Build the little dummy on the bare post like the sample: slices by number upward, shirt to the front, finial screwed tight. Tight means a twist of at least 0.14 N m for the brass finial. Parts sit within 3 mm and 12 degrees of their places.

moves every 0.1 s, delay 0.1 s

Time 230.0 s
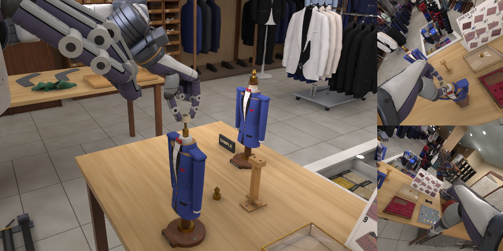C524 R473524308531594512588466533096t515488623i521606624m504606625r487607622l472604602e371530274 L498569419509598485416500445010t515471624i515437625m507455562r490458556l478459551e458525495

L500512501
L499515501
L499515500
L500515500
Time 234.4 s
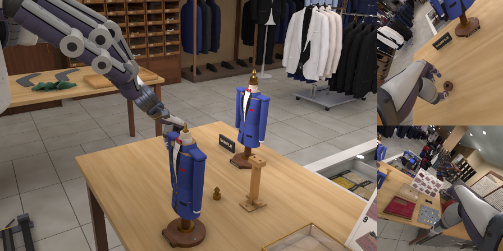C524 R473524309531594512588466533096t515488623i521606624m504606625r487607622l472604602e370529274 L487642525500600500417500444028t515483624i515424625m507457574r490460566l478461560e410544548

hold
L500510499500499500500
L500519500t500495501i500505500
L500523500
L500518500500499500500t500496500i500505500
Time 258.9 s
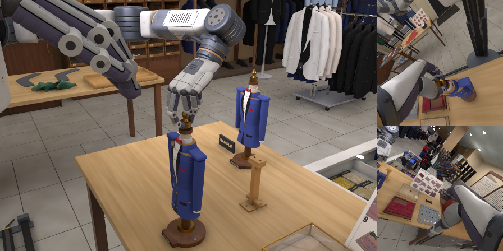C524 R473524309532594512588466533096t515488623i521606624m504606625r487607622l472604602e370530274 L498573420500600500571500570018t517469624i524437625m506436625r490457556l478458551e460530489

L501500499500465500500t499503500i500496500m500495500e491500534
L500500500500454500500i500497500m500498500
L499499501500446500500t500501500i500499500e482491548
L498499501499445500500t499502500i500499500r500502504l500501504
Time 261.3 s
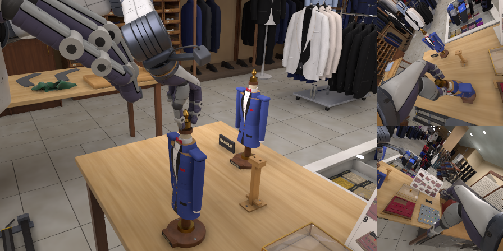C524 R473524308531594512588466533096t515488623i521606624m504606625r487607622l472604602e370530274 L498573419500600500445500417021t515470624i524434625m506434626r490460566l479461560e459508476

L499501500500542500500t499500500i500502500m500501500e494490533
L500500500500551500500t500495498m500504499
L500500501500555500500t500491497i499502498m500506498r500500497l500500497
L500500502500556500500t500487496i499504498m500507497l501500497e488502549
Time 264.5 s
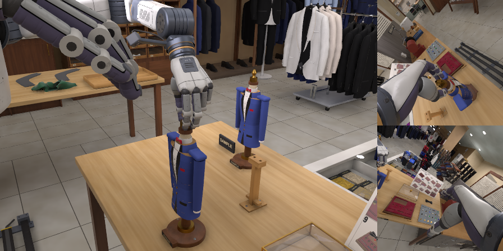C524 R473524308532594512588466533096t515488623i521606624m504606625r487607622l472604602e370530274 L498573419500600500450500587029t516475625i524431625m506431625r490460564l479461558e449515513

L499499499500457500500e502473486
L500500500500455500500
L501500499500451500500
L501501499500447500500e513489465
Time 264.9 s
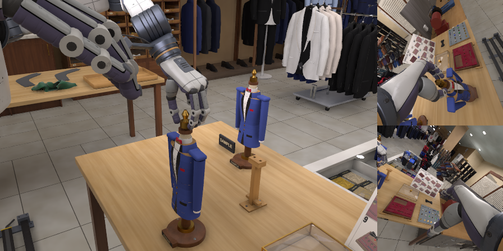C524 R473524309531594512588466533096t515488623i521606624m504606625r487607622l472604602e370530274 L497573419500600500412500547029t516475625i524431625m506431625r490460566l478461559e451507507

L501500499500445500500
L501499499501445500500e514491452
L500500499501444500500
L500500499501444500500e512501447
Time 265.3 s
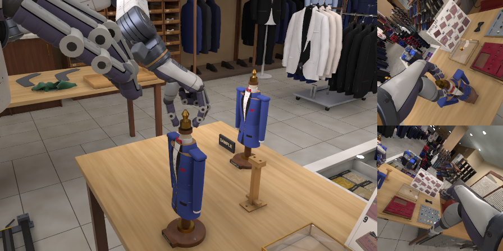C524 R473524309531594512588466533096t515488623i521606624m504606625r487607622l472604602e370530274 L498573419500600499402500478029t516475625i524431625m506431625r490460566l478461559e456504491

L500501499500444501500
L500500500500444501500e507508455
L499500500501456501500
L499500499501476501500
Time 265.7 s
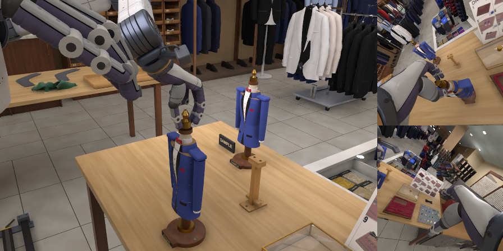C524 R473524308531594512588466533096t515488623i521606624m504606625r487607622l472604602e370530274 L498573419501600499442500419029t516475625i524431625m506431625r490460566l478461559e459507474

hold
hold
L499500501
L499500500500501500500t499495500i500503501m500505500
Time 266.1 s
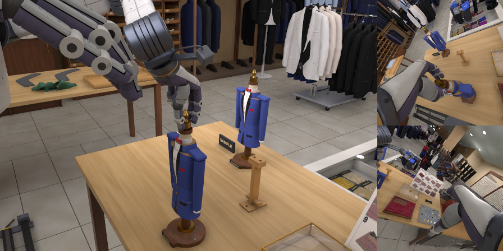C524 R473524309531594512588466533096t515488623i521606624m504606625r487607622l472604602e370530274 L498573419500600500453500412029t516475625i524431625m506431625r490460566l478461559e459508473

L500500500500504500500
L500500500500508500500t500495500i500504500m500505500
L500500500500514500500t500499500m500501500
L500500500500522500500t501495499i500503499m500502499
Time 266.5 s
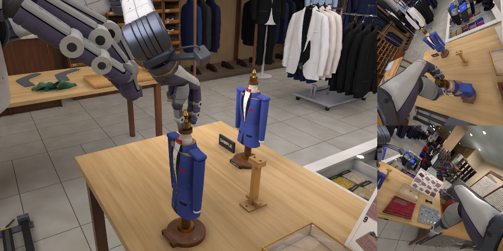C524 R473524308531594512588466533096t515488623i521606624m504606625r487607622l472604602e370530274 L498573419500600500447500415020t515470625i524435626m506436626r490460566l478461559e459507475

L500500500500535500500t501494498i500503499m500503498r500500497l501500497e496492527
L500500500500547500500t500496499i500502500m500502499
L500500501500554500500t500496499i500502500m500503499r500500497e490492547
L500500501500555500500t500494498m500504499r500500497l500500498
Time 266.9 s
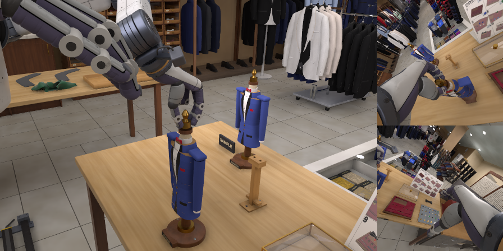C524 R473524308532594512588466533096t515488623i521606624m504606625r487607622l472604602e370529274 L498573419500600500413500451017t516469624i524437625m506436625r490460563l479461557e457505487

L500500501500555500500t500492498i499503499l500500498
L500500500499554500500t499491498m500504499r500500497l500499498e486507547
L501500500499554500500t499490498i499504499m500505499r500500497l501499498
L500500500499553500500t499488497m500506498l500499498e486507535
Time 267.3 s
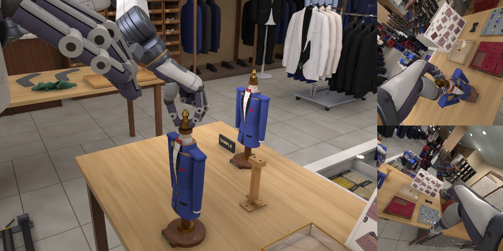C524 R473524309532594512588466533096t515488623i521606624m504606625r487607622l472604602e370529274 L497573419500600501402500520017t516469624i523438625m506437625r491460560l479460554e452506505

L501500500499549500500r499499498l500499498e489505525
L501500500499545500500
L501500500499542500500l500499499
L502500500499541500500t498489496r500499499l500499499e502529507
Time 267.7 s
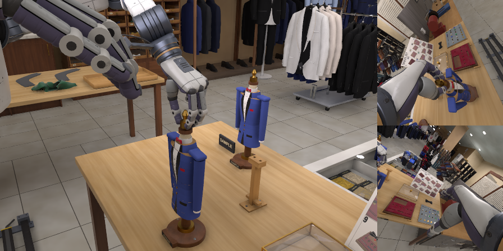C524 R473524309532594512588466533096t515488623i521606624m504606625r487607622l472604602e370529274 L497573419500600500433500574016t516468624i523438625m506437625r490459557l479459552e449509512

L502500499500541501500e506546502
L502500499500544501500e510556493
L502500500500549501500m500505498r500498499
L502500500500554500500
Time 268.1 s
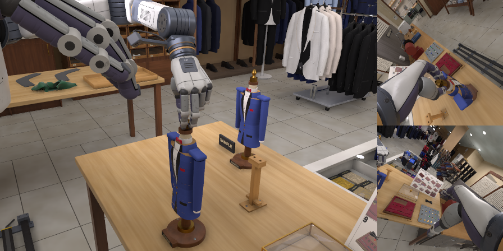C524 R473524309532594512588466533096t515488623i521606624m504606625r487607622l472604602e370529274 L497573419500600500483500598016t516469624i523438625m506437625r490459557l478458551e452527510

L501500499500556500500
L501500499500556501500
L501500499500556501500e518499444
L501500498500542501500t499495499i500502499m500502499e512492456
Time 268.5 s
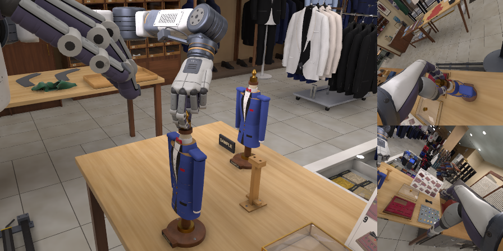C524 R473524309532594512588466533096t515488623i521606624m504606625r487607622l472604602e370529274 L498573420501600500552500585016t516468624i523438625m506437625r490457556l478458551e458531494

L501500498501519501500t500501500i500499500m500499500
L500500499501497501500t499502500i500498500m500498500
L500499499501484501500t499504500i500496500m500495500
L499500500500471500500t499504500i500496500e492498531
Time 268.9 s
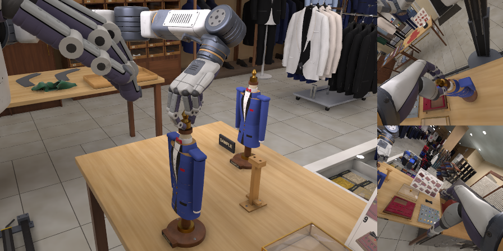C524 R473524308531594512588466533096t515488623i521606624m504606625r487607622l472604602e370530274 L498573419500600500569500573020t517471624i524436625m506435625r490457556l478458551e459530491

L499500501500458500500
L499500501500448500500i500498500r500501504l501502502
L499500501500445500500t499501500m500499500l500501503e481488545
L499499500499447500500t499501500i500499500r500502507l500502505
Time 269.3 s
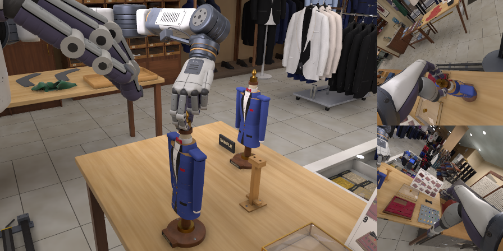C524 R473524309532594512588466533096t515488623i521606624m504606625r487607622l472604602e370529274 L498573419500600500520500598027t516474624i524432625m506432625r490458558l479459552e454527506

L499499500499451500500e486468525
L499500499499455500500r500499503
L499500499500457500500r500500502l500500502
L499500499500458500500r500500502e496467497
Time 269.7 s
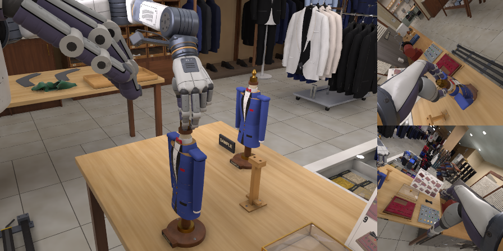C524 R473524309531594512588466533096t515488623i521606624m504606625r487607622l472604602e370530274 L498573419500600500464500593029t515475624i524431625m506431625r490459563l478460556e450518513

L500499499500458500500r500501502l501500502
L500500500499456500500e503476483
L500501499499454500500
L500500499500450500500l500500501
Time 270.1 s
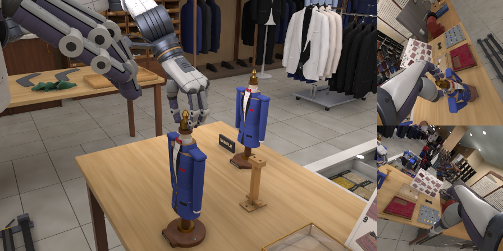C524 R473524309531594512588466533096t515488623i521606624m504606625r487607622l472604602e370530274 L497573419500600500416500554029t515475624i524431625m506431625r490459566l479461559e450506508

L500500499500447500500e513488461
L501499499500445500500
L501500499501444500500
L500500499501444501500e513499449
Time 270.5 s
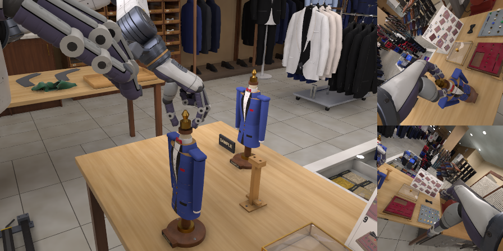C524 R473524309531594512588466533096t515488623i521606624m504606625r487607622l472604602e370530274 L498573419500600499401500488029t515475624i524431625m506431625r490460566l479461559e455503493

L500501499501444501500
L500500500501444501500
L499501500501448501500t500496500i500504500m500505500e506510458
L499500500500467501500
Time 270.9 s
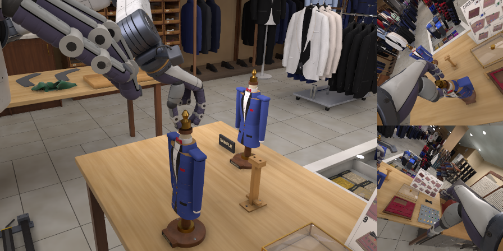C524 R473524308531594512588466533096t515488623i521606624m504606625r487607622l472604602e370529274 L498573419501600500434500425029t515475624i524431625m506431625r490460566l479461560e459505476

L499500500500490501500t500496500i500505500m500505500
L499500500500510501500t500496500i500505500m500504500
L499500500500521500500t500499500i500501500m500501500
L499500500500535500500t500497499i500500499m500502499l500500499
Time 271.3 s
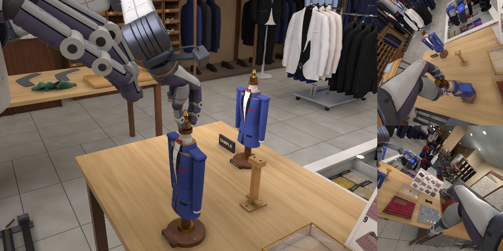C524 R473524308531594512588466533096t515488623i521606624m504606625r487607622l472604602e370530274 L498573419500600500442500418019t515470624i524437625m506436626r490460566l479461560e459505476

L500500500500546500500t500494498i499501499m500503498r500500497l500500497e494492537
L500500500500553500500l501500497
L500500501500555500500t499494499i499503500m500504499r500500497e489497549
L499500502500556500500t499493498m500504499r500500497l501499498
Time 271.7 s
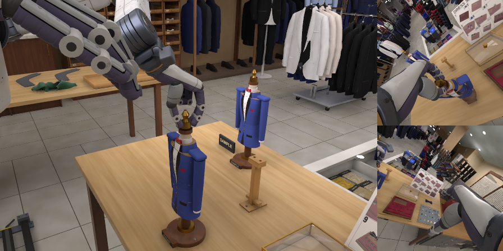C524 R473524308532594512588466533096t515488623i521606624m504606625r487607622l472604602e370529274 L498573418500600500406500465017t516469624i523438625m506436625r490460563l479461557e456503491

L500500502499555500500t499492497i500503499m500505498l500500498e485505548
L500500501499555500500t499490497r500500497l500500498
L501500501499553500500i500503499r500500497l500500498e486507536
L501500501499549500500t498490497i500504499m500506498l500499498e489505526
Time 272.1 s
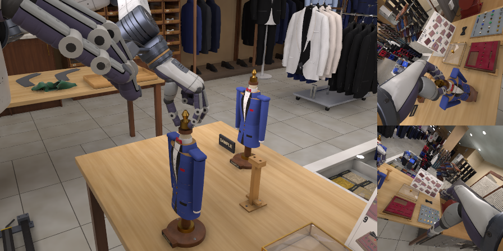C524 R473524309531594512588466533096t515488623i521606624m504606625r487607622l472604602e370530274 L497573419499600500404499527016t517469623i523438625m506437625r490460560l479460555e452505504

L501500501499544500500r500499498l500499498
L502500501499541500500
L502500500499541500500
L502499500499541500500r499499499l500499499e506545504
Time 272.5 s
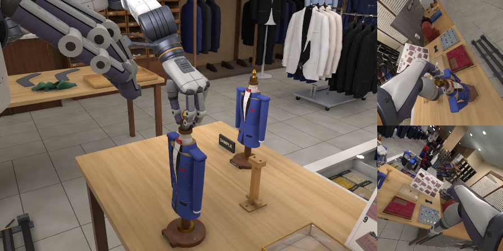C524 R473524308532594512588466533096t515488623i521606624m504606625r487607622l472604602e370530274 L497573419500600501442499582015t516469623i524440624m506437625r491459558l478459552e449511512

L503500500499544500500e510556495
L503500501499548501500
L503500500500553501500t498489497i499502499r500499499
L503500499500556501500
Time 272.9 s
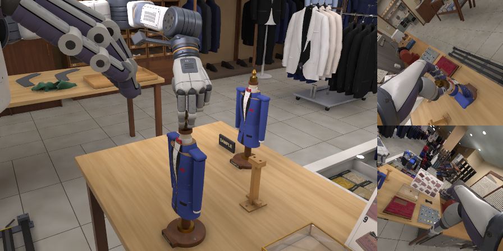C524 R473524309532594512588466533096t515488623i521606624m504606625r487607622l472604602e370530274 L497573419501600500498500600015t517469623i524439624m506437625r490458557l478458551e453528508

L503500499500556501500
L502500499499556501500e517502446
L502500498500545501500t496490497i499504499e513493452
L501499498500525501500
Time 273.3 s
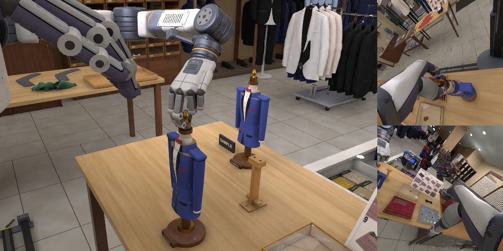C524 R473524309532594512588466533096t515488623i521606624m504606625r487607622l472604602e370530274 L497573420501600499565500576015t518468624i524438624m506437625r490457556l478458551e460530490

L501499498
hold
hold
L501500499500500500500t495491497
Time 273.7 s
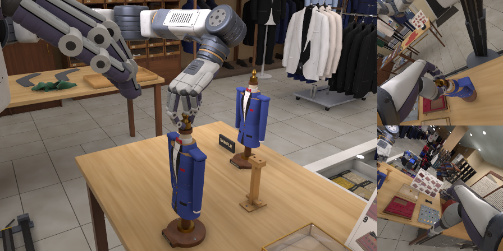C524 R473524309532594512588466533096t515488623i521606624m504606625r487607622l472604602e370529274 L498573420500600500575500566015t517468624i524438625m506437625r490457556l478458551e460529487

hold
hold
L501500499
Lt496492498m500505498
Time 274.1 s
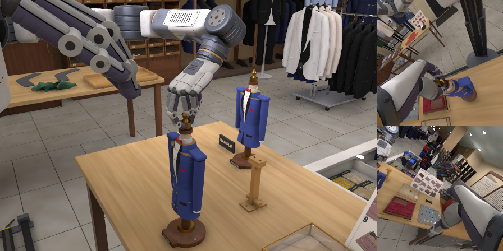C524 R473524309532594512588466533096t515488623i521606624m504606625r487607622l472604602e370529274 L497573420501600500575500566016t516468624i524439625m506437625r490457556l478458551e460529488

L501500498500497501500t499497499i500501499m500502499
L501500497500494501500t501501500i500499500m500499500
L501500497500488501500t500503500i500497500m500497500
L501500498500481501500t500504500i500496500m500496500
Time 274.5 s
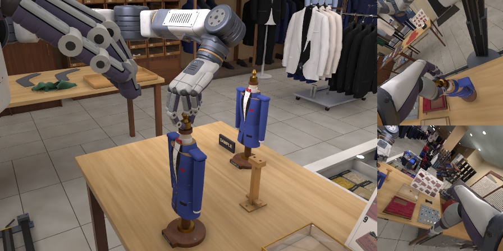C524 R473524309532594512588466533096t515488623i521606624m504606625r487607622l472604602e370529274 L498573419500600499572500570019t517470624i524437625m507435625r490457556l478458551e460529489

L500500499500468500500i500497500
L500500500500455500500e487496543
L499499501500447500500t499501500i500498500m500499500r500501504l500500502
L499499501499445500500t499502500i500498500l501502505
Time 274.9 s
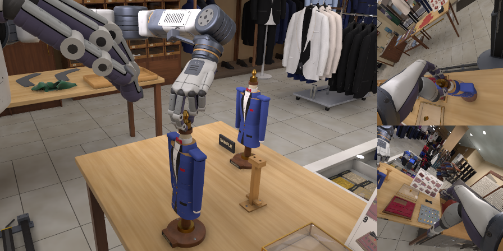C524 R474524308531594512588466533096t515488623i521606624m504606625r487607622l472604602e370529274 L498574419500600501534499594025t517473624i524434625m507432625r490458556l478458551e455528503

L498499500499448500500i500498501r500503505l500501503e484476533
L499499499499451500500t499502501r500501505l501502505e487466522
L500500499499455500500r500501505
L499500499499457500500r500499503
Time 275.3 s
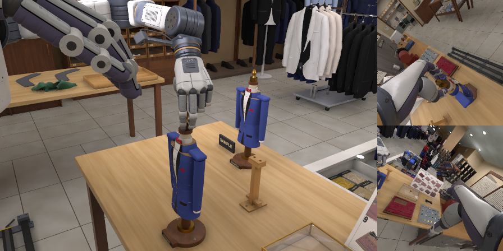C524 R473524309531594512588466533096t515488623i521606624m504606625r487607622l472604602e370529274 L498573419500600501468499595029t516475624i524431625m507431625r490460563l479460557e450517513

L499500500499459500500r500500502l500500502e496467496
L499500500500457500500
L500500499500455500500
L501500498500453500500e508485476
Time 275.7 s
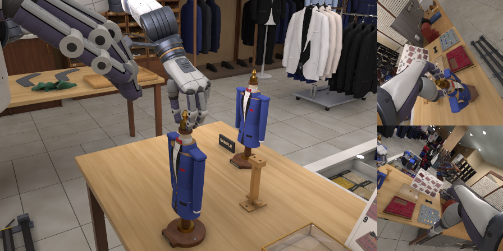C524 R473524309531594512588466533096t515488623i521606624m504606625r487607622l472604602e370529274 L497573419500600500423500564029t515476625i524431625m507431625r490460566l479461559e450507510

L501500499500449500500
L501500499500446500500e513488461
L501499499500444500500
L501499499501444500500e514494449
